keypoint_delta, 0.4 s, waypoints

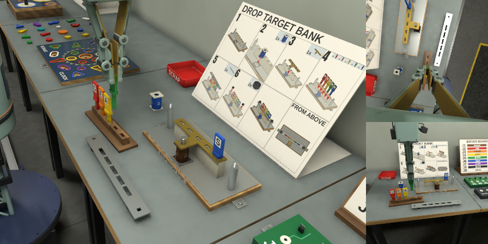R -135 334 710, 0 100 0, -82 0 -58, 4. Base. Camera 506, 3 54 84, 100 -6 0

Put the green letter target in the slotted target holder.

R499550500498501497505501502 B500500500
